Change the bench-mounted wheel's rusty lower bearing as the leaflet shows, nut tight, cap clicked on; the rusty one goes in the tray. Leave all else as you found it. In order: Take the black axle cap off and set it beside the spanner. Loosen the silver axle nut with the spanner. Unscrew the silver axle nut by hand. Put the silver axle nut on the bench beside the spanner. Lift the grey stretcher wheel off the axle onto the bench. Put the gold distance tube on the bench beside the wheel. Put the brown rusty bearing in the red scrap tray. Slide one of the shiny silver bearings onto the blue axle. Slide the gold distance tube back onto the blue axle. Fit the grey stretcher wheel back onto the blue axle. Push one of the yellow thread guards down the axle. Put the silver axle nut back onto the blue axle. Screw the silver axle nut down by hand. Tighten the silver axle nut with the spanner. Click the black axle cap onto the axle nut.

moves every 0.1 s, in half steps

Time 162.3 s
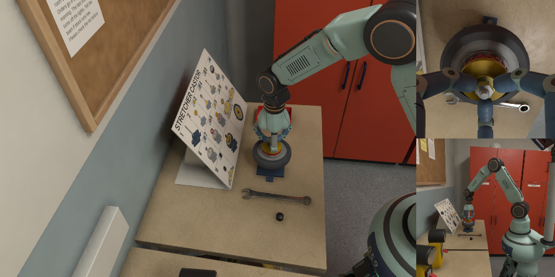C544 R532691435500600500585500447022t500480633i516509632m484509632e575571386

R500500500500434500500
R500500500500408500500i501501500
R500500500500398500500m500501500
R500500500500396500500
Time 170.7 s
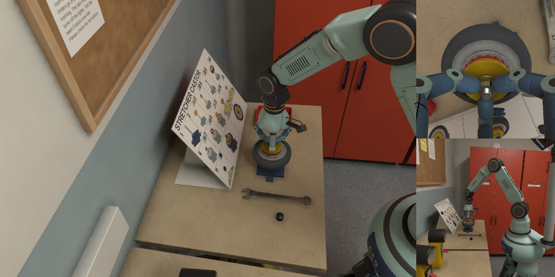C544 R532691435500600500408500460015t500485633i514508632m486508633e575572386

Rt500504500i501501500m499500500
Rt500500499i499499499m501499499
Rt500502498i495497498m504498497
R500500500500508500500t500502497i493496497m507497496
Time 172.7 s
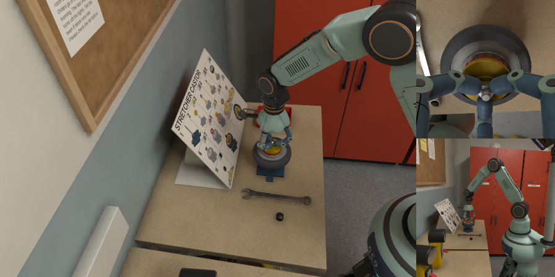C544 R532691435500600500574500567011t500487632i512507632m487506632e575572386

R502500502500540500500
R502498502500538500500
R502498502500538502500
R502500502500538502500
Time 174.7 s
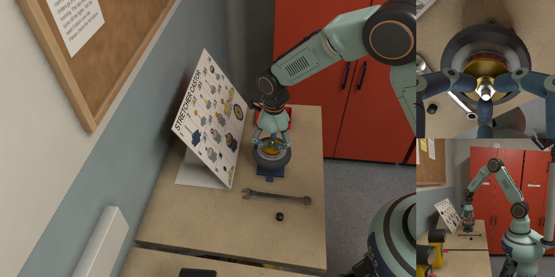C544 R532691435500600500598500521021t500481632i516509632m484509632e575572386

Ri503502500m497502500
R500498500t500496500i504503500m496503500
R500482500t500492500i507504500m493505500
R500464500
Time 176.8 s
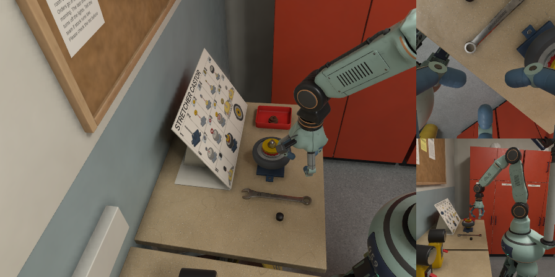C544 R549679403500600501488499599046t500469632i527516632m473515633e597558361

R515546471500410498500
R511560480500408500500
R506570487500408500500
R503576493500410498500
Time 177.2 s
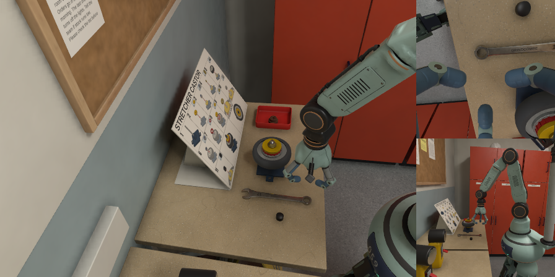C544 R552692398500600500427500569046t500469632i527516632m473515633e591560364

R500578498500416498500
R500562500500436500500
R500542500500456502500
R502520500500476502500
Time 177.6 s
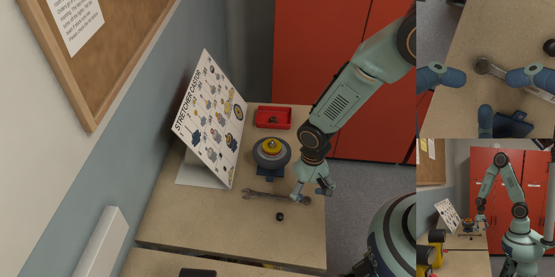C544 R552706398500600500403500525046t500469632i527516632m473515633e580565372

hold
R500500500
hold
R500502500
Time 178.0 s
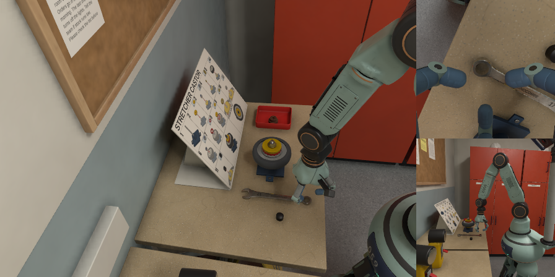C544 R552706398500600500402500522046t500469632i527516632m473515633e579565373

R500514500
R502532500500502500500
R502544500
R500548502500502500500
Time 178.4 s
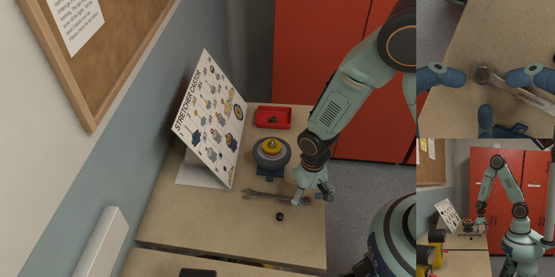C544 R552713398500600500403500523046t500469632i527516632m473515633e574569377

R500538500
R502522500
R502508500500500500500
hold
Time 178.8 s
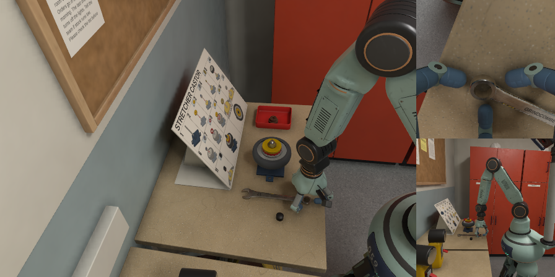C544 R553718398500600500403500523046t500469632i527516632m473515633e569573380

hold
Rt500505500i495497500m505497500
Rt500511500i490494500m511494500
Ri490494500
Rt500503499i497498498m504498498
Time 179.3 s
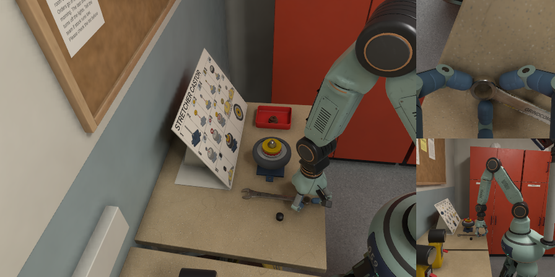C544 R553718398500600500403500523029t500477632i520511633m481511633e569572380

Rt500510495i487492491m513493491
Rt500518488i477487480m523487479
Rt500524483i472484472m528484472
R500500500t500522484i473484474m526484474
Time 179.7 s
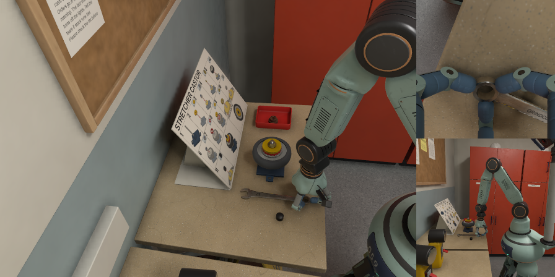C544 R553718398500600500403500523023t500480631i517510630m484510630e569573380

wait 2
Rt500521485i474484475m526485475
Rt500518487i476486479m523486479
R500490500t500517488i478486480m522487481
R500480500t500516489i479487482m521487482
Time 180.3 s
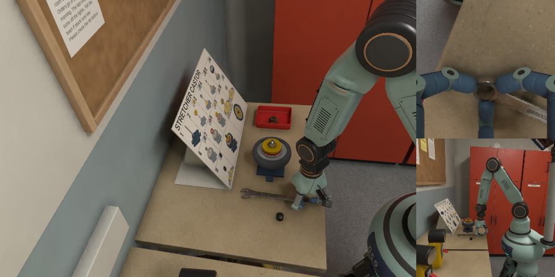C544 R553718398500600500403500523023t500481631i517510631m484510631e570572380

R500472500t500515490i480487483m520488483
R498466500i480488483m519488484
R498470500
R500478500t500514491i481488484
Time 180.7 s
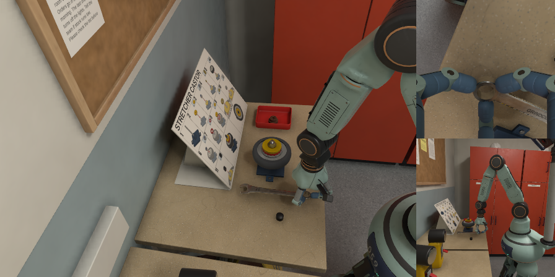C544 R553711398500600500403500523023t500481631i517510631m484510631e575568376

R500488500m519489485
hold
hold
R500482502500496502500t500515490i480488483m519488484
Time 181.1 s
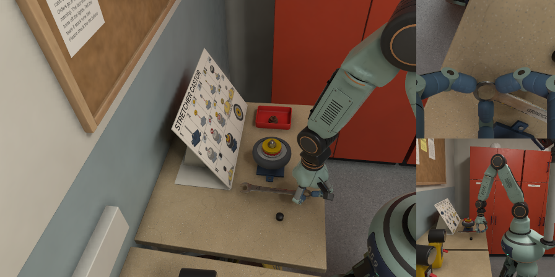C544 R553710398500600500403500523023t500481631i517510631m484510631e576567375

R501464506500490502500
R510450521500484500500
R516444536500480500500
R521450553500480500500
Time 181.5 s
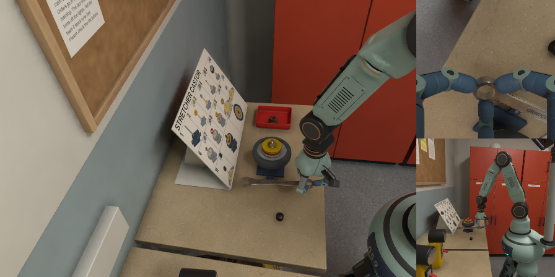C544 R554702401500600500401500514023t500481631i517510631m484510631e585563371

R525460567502480500500
R529464574502478500500
R531464574500478500500
R531464574500478500500
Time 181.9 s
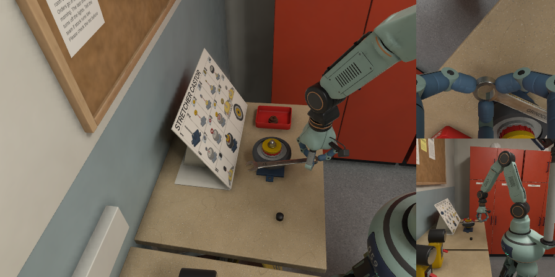C544 R559692416500600500400500498023t500481631i517510631m484510631e591561373

R531464574502478500500
R531464576502478500500
R531464576502480500500
R529466574502480500500
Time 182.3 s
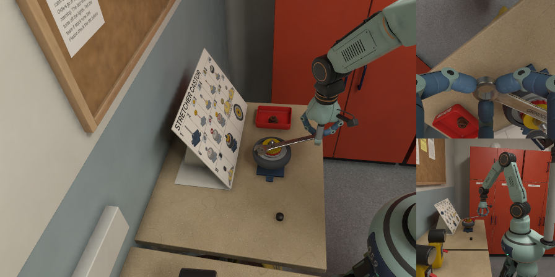C544 R567683434500600500402500479023t500481631i517510631m484510631e594562377

R529466574500478500500
R531464576500478500500
R531470576502478500500
R531486576502478500500
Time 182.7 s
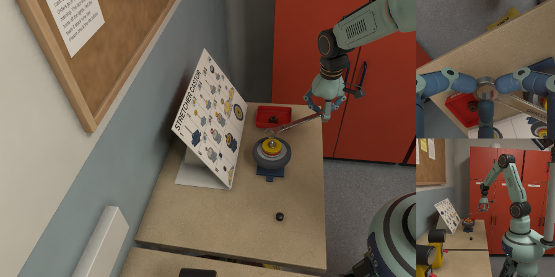C544 R573676451500600500407500463023t500481631i517510631m484510631e595563384

R530506572500480500500
R524534557500484500500
R514558536502490500500
R505554515
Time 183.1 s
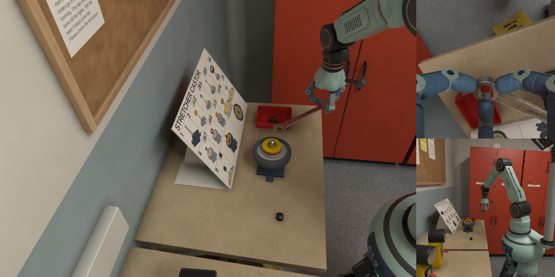C544 R578683464500600500412500452023t500481631i517510631m484510631e595569396

R503538504500498502500
R500520500
hold
hold
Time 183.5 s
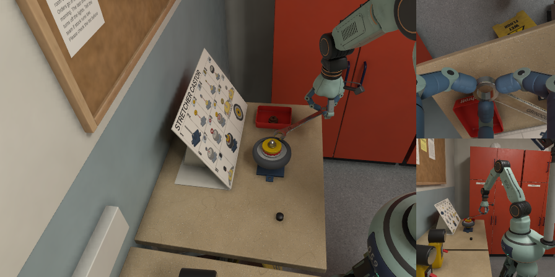C544 R579688464500600500413500451023t500481631i517510631m484510631e594571399

hold
R500498498
R497498494
R495500493
R494500491
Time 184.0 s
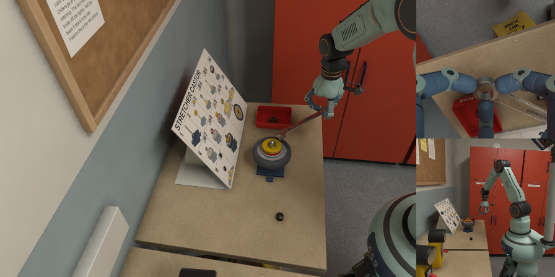C544 R578688463500600500413500451023t500481631i517510631m484510631e594570399

R494498491500498500500
R495498493
R493500493
R493500495
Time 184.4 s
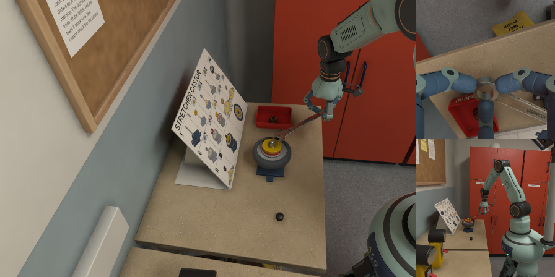C544 R577688462500600500413500450023t500481631i517510631m484510631e593570397

R495500495
R495500495
R495500495
R493500495
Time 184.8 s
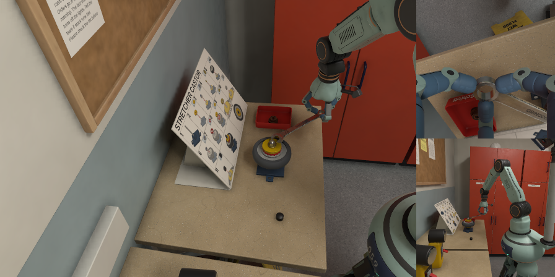C544 R576688461500600500413500450023t500481631i517511631m484510631e593570397

R493500495
R493500495
R493502495
R493504495
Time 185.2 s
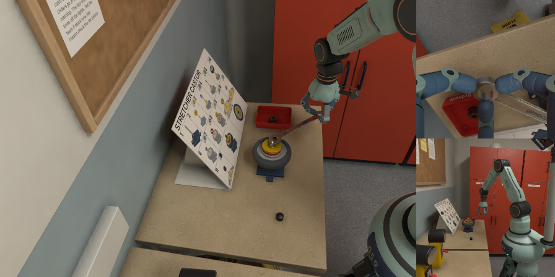C544 R574689459500600500413500450023t500481631i517511631m484510631e592570396

R493502495
R493500495
R495500497
R498500498
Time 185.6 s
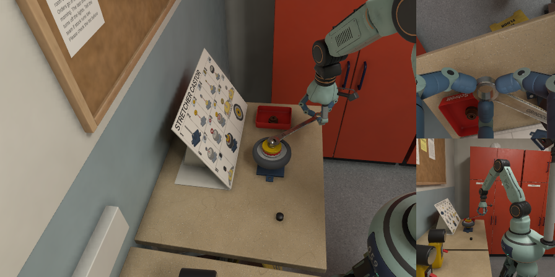C544 R573689458500600500413500450023t500481631i517510631m484510631e592570396

hold
hold
R504500489498508502500
R510500478498516502500
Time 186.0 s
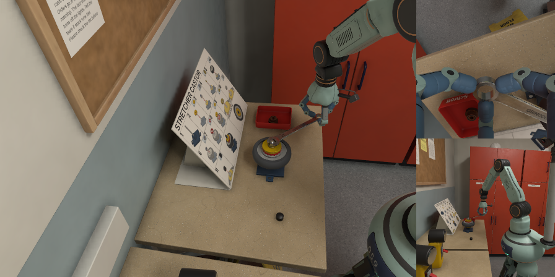C544 R573689457500600500411500454023t500481631i517510631m484510631e592569396

R517498467500522500500
R519498458500526500500i480487482m520489484
R515498459500526500500
R513498467498522500500
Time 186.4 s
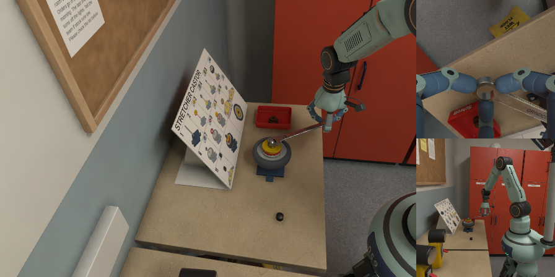C544 R577689449500600500404500471023t500481631i517510631m484510631e594566390

R507500481
hold
hold
hold
R503498495500502500500
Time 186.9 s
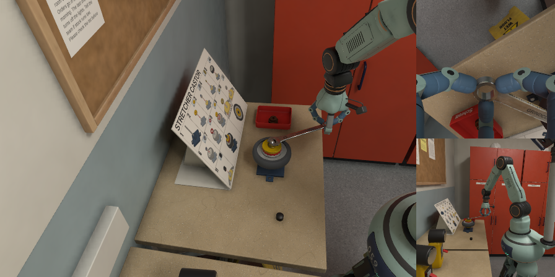C544 R577689448500600500404500474023t500481631i517510631m484510631e594565389

R505500491500504500500
R504500487500506502500
R504498487500506502500
R504498487498506500500
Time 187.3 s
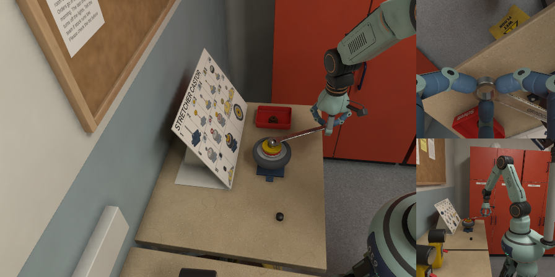C544 R577689446500600500402500478023t500481631i517510631m484510631e595565387

R504500487498506500500
R504500487500506500500
R504498485500506500500
R504500485498506500500
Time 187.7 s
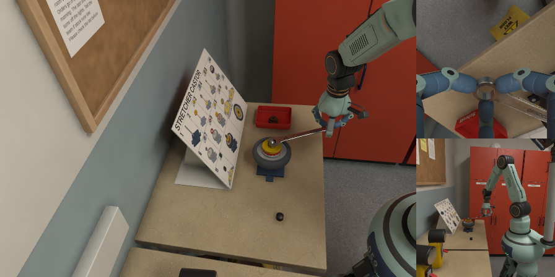C544 R578689444500600500402500483023t500481631i517510631m484510631e595564386

R504500485498506502500
R504500485500506502500
R504498485500508500500
R502498488
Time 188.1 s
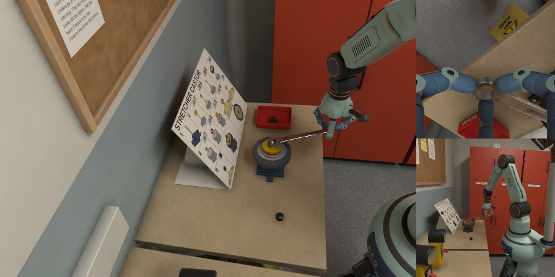C544 R578689441500600500401500488023t500481631i517510631m484510631e595563384

R502500489498504500500
hold
R503500493
R503500491500502502500
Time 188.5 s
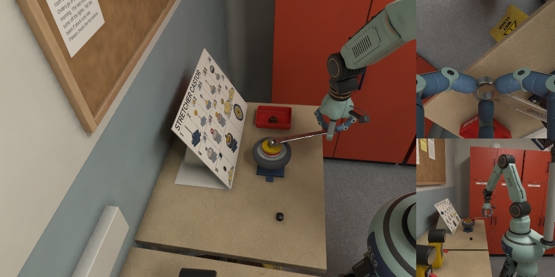C544 R579689440500600500401500490023t500481631i517510631m484510631e595563384

hold
R501498492498502500500
R501498492498502500500
R501500494500502500500
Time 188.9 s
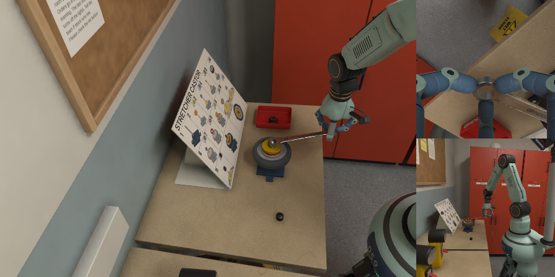C544 R579689439500600500400500491023t500481631i517510631m484510631e595563383

R501500494500502500500
R503498491
R503498491498502502500
R501500492
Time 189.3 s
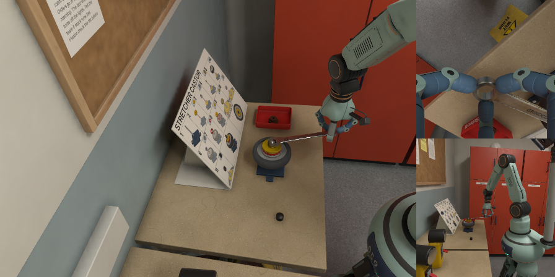C544 R579689439500600500400500493023t500481631i517510631m484510631e596563383

R501500492500502500500
R501500492500502500500
R501498492
R501498494498502500500
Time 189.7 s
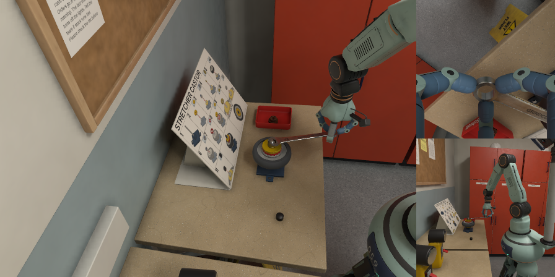C544 R579689438500600500400500494023t500481631i517510631m484510631e596562382

R501500492498504500500
hold
R500498500
hold
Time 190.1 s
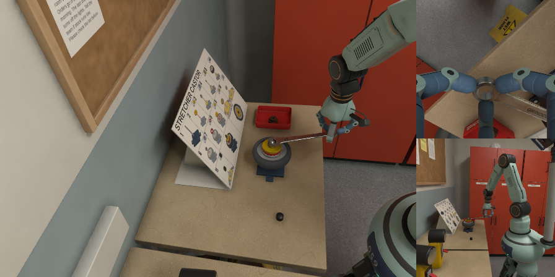C544 R579689438500600500400500496023t500481631i517510631m484510631e596563382

hold
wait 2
R501500496
R502500498500498502500
R500500502500494502500
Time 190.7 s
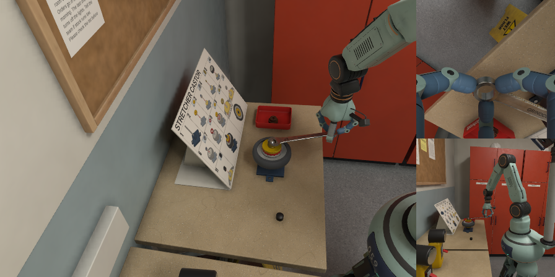C544 R579689438500600500400500496023t500481631i517510631m484510631e596563382

R501500504500492502500
R501498504500494502500
R502498502
R511498504500498500500
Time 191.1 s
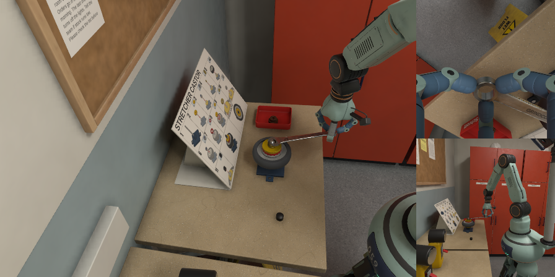C544 R579689439499600500400499492023t500481631i517511631m484510631e596563383

R519500507
R526500508
R528498508
R530492509
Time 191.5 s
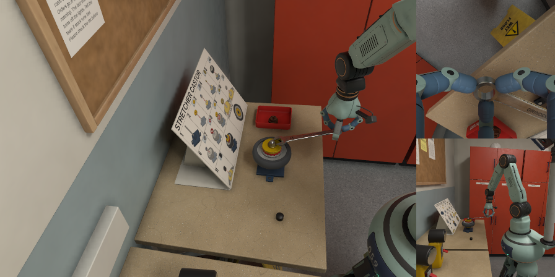C544 R583689440500600500400500491023t500481631i517510631m484510631e597563384

R530484511
R522470509500502500500
R511456504500504500500
R497442492500506500500
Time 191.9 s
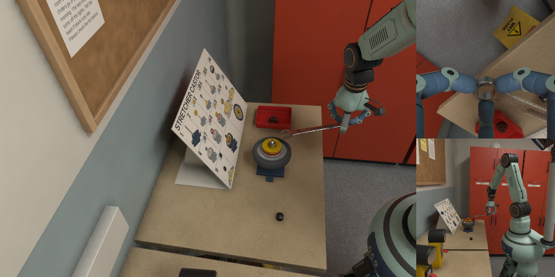C544 R588683442500600500400500493023t500481631i517510631m484510631e600561380

R484436478500510500500
R467458459500512500500
R454490443500512502500
R449518440500510502500
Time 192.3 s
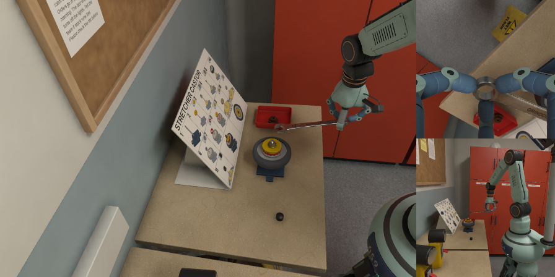C544 R582675434500600501400500501023t500481631i517510631m484510631e601558368

R451534439498508502500
R451540439498508502500
R451540439500508502500
R451540439500506502500
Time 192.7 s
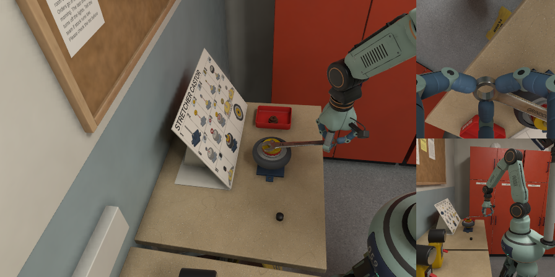C544 R571683420500600501400500507023t500481631i517510631m484510631e599558366

R451540439498506502500
R451540439498508502500t500514491i479488481m519489485
R452542441498508502500
R454548443498508502500
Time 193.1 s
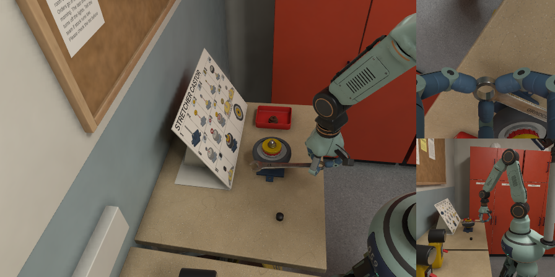C544 R561692407501600501401500513023t500481631i517510631m484510631e593559367

R459554448498508502500
R469562461498508502500
R479566473498508502500
R487558486500506502500
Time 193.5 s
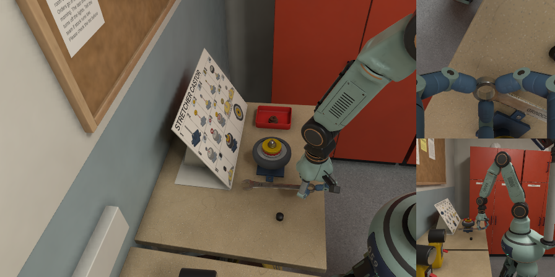C544 R555703398501600500402501518023t500481631i517510631m484510631e581565372

R495538497
R500518500500502502500
hold
hold
